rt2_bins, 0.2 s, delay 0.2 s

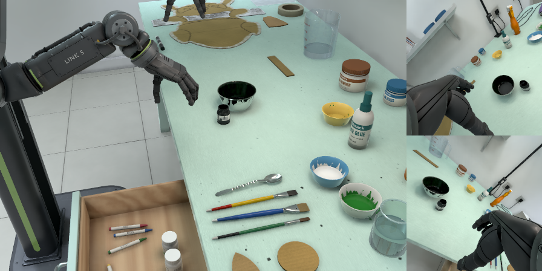R 373 -292 275, 0 0 -100, 98 -18 0, 65, tips 12 0 105, 18 75 106, 3 79 106, -10 77 102, -23 78 91. L 447 -38 374, 0 0 -100, -100 0 0, 81, tips 13 10 103, 18 -89 104, 3 -90 105, -11 -90 102, -24 -88 86. Camera 286 -1110 749, 15 80 -58, 98 -21 -4

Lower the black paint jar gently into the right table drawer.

0 154 148 116 128 129 115 126 128 135 128 128 123 128 128 126 128 128 128 128 128 128 128 128 128 128 128 128 128 0 128 128 128 128 128 128 128 128 128 128 128 128 128 128 128
